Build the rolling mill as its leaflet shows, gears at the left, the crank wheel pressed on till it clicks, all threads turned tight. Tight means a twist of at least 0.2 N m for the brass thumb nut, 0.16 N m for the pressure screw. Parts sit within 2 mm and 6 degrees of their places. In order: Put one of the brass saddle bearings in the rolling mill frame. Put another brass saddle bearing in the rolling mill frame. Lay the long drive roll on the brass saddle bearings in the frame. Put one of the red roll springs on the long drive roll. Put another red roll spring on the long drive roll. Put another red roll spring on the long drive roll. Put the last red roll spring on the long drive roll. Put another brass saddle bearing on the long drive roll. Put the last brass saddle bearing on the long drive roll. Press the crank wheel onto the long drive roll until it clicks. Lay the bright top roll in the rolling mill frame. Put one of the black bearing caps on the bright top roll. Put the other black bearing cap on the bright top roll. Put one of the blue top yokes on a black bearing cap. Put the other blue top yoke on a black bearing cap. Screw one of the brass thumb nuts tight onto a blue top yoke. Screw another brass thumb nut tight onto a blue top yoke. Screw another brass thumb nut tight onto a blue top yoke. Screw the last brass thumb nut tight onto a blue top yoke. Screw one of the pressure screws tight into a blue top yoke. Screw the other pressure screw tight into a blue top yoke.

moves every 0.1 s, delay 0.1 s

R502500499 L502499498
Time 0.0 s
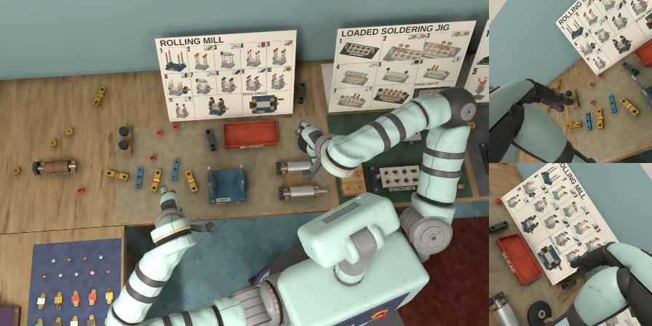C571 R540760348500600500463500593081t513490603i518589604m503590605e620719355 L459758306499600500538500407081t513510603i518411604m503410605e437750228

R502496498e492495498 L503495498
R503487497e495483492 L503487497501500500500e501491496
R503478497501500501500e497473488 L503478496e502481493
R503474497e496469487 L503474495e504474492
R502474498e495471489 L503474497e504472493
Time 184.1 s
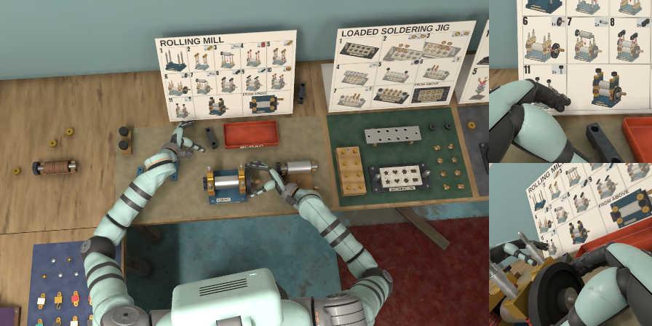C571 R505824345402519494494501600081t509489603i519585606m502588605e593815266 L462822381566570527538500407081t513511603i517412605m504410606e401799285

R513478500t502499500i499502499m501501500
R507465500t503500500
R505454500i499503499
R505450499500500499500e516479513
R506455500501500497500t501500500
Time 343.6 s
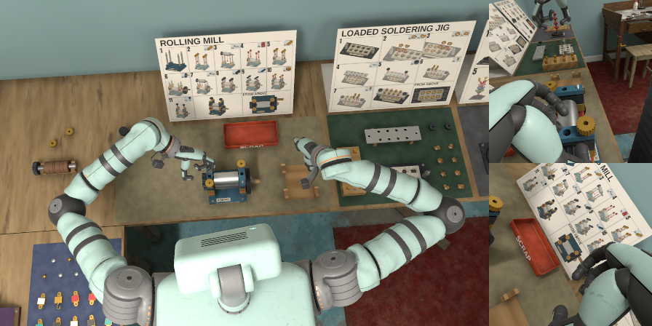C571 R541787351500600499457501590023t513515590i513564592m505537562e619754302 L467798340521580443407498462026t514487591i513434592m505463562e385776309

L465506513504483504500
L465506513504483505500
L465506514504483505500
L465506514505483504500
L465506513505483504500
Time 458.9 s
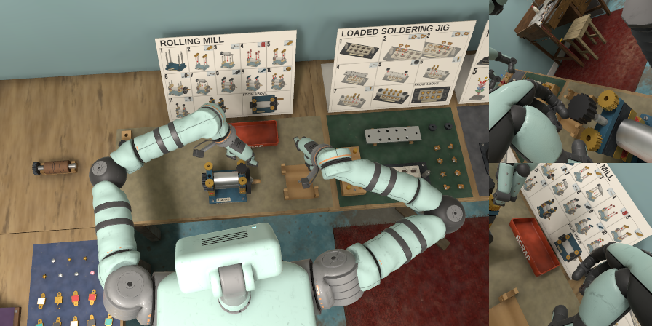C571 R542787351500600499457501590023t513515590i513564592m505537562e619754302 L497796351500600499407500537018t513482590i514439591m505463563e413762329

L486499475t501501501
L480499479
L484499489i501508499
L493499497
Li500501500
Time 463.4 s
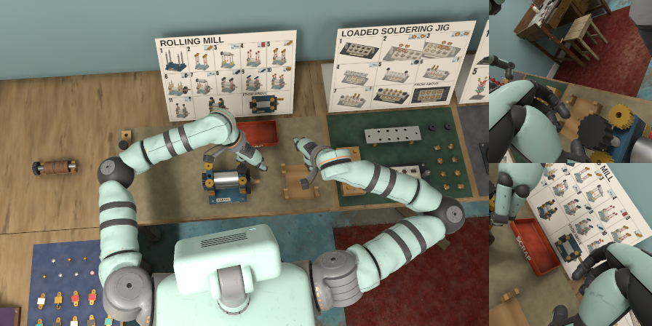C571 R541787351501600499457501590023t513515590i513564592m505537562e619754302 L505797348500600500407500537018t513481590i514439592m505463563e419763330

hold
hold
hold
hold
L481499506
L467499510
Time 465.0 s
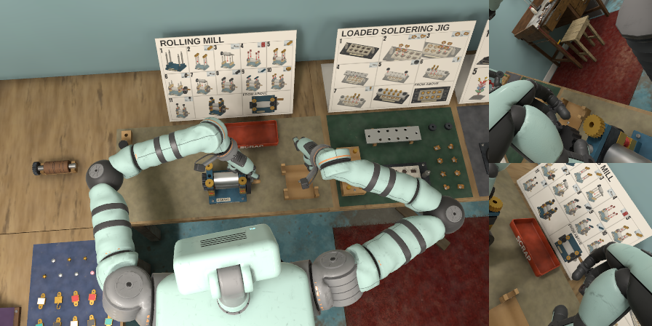C571 R541787351500600499457501590023t513515590i513564592m505537562e619754302 L499798343500600499407500537020t516485591i514440591m505463563e412763328

L496499516t496496498
L477499512
L478499496
L488498480
L487499474t501500500
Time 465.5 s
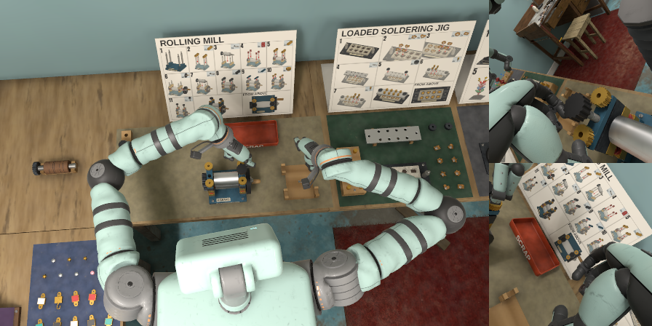C571 R541787351500600499457501590023t513515590i513564592m505537562e619754302 L496798350500600500407500537020t513482590i513435592m505463563e411763328

L482499476i502509498
L500499480i502512497
L523500486i500506498
L523500502i499500500
L511499518
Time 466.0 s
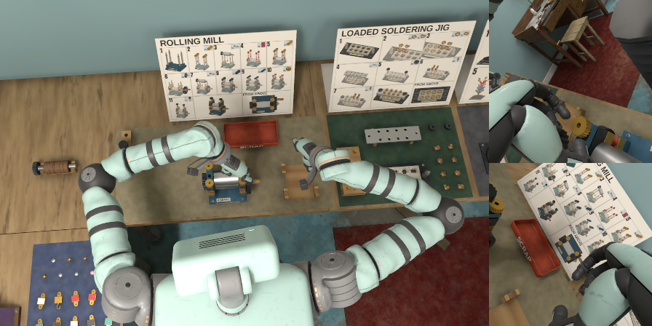C571 R540787350501600499456501590023t513515590i513564592m505537562e619754302 L497798339500600500407500537018t514482590i514441590m505463563e409764327

L511499521
L516499517t496499500
L514500509t494497499
Lt495496498
L503498498t498497499
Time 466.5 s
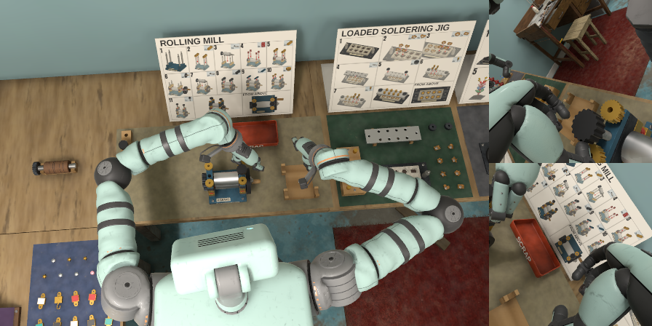C571 R540787351501600499457501590023t513515590i513564592m505537562e619754302 L503798348500600499407500537020t514484591i514439591m505463563e418763329

Lt501499500
hold
hold
Lt501501500
L501499499
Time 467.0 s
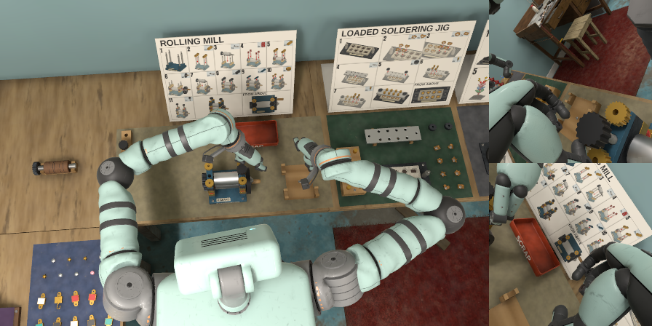C571 R541787351501600499457501590023t513515590i513564592m505537562e619754302 L504798348500600500407500537018t513482590i514439591m505463563e418763330

Lt501501500
L499498498t501501500
hold
hold
L490499503t500505500i499495500
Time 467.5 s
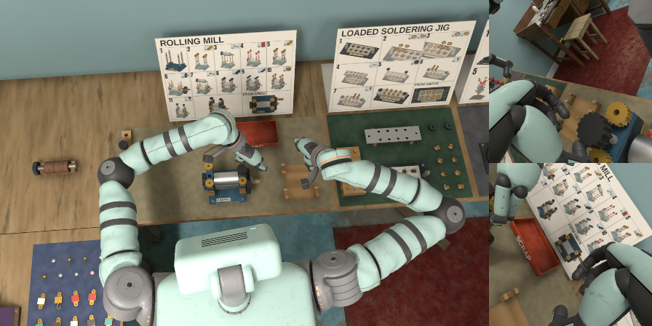C571 R541787351500600499457501590023t513515590i513564592m505537562e619754302 L504798348500600500407500537019t513483590i514439591m505463563e418763330

L482499506t500506500
L486498504
L494498499500499500500t500501500
L497498495500495500500
L497498491500490500500
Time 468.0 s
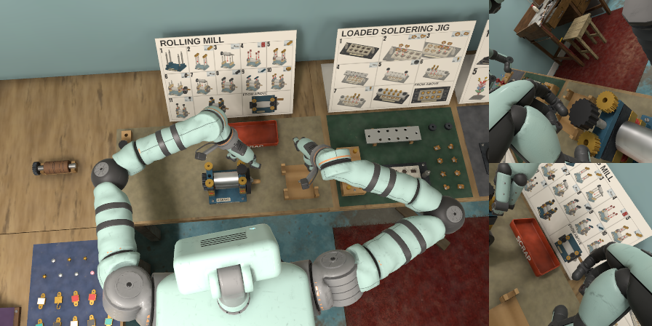C571 R541787351500600499457501590023t513515590i513564592m505537562e619754302 L499798350500600500407500537027t513488590i513434591m505463563e414764329

L496498489500487500500
L495498489500485500500
L496499492500484500500
L498499496500483500500
L499499498500483500500
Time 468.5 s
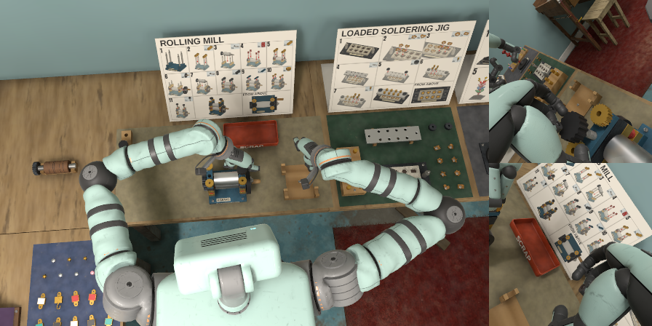C571 R541787351500600499457501590023t513515590i513564592m505537562e619754302 L498798345500600500401500512026t514487590i513434591m505463563e407762326

L499499499500484500500
L499498499500485500500
L499498499500486500500
L499499499500489500500
L499499498500492500500
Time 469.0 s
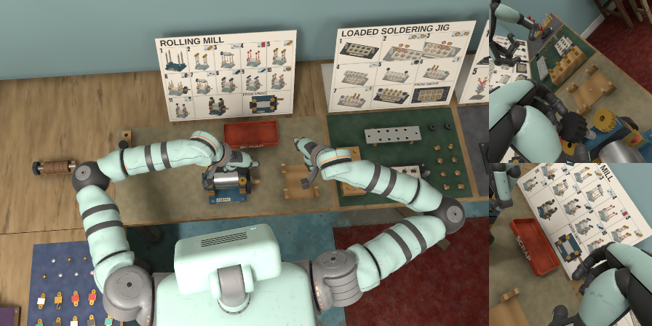C571 R541787351500600499457501590023t513515590i513564592m505537562e619754302 L498798345500600500402500482026t514487590i513434591m505463563e404759325

hold
L499498499
hold
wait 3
L500499499
L501499498
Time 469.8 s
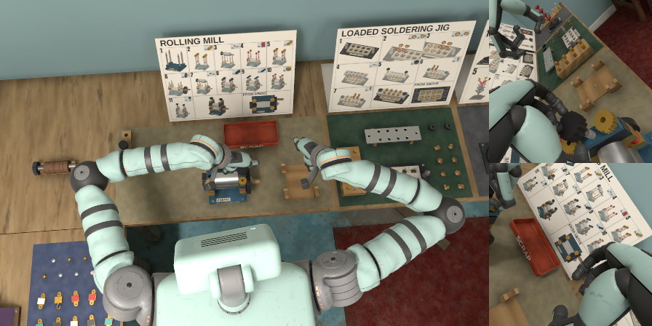C571 R541787351500600499457501590023t513515590i513564592m505537562e619754302 L498798345500600500403500475026t514487590i513434591m505463563e403758325

hold
hold
L500498499
L501498499501499499500t500498500i500503500
Lt500495500i500505500
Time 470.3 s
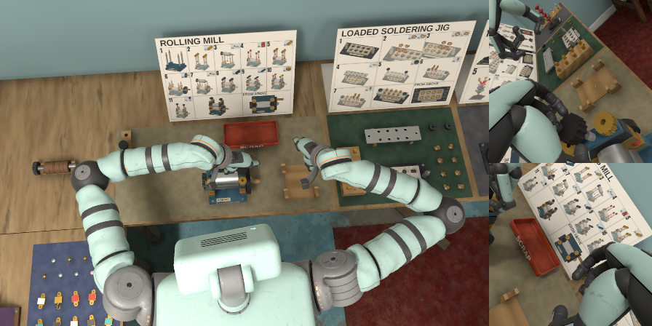C571 R541787351500600499457501590023t513515590i513564592m505537562e619754302 L498798345500600500403500475026t514487590i513434591m505463563e404758325

hold
Li500505500
Li500505500
Lt500499500
Lt500498500i500505500
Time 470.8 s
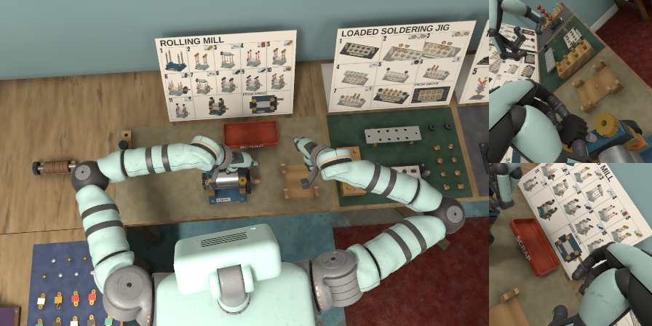C571 R541787351500600499457501590023t513515590i513564592m505537562e619754302 L499798345501600500403501474017t514482591i514442591m505463563e404759325

Lt501496500i500499500
Lt501497499i501503499
Lt501488496i502512495m500500498
L499499499t502481492i504520489m500500497
Lt502478490i504522487
L499499499500501500500t503477490i505523487m500500497
L499499499500507500500m500500497
L499499499500514500500t502477489i504523486
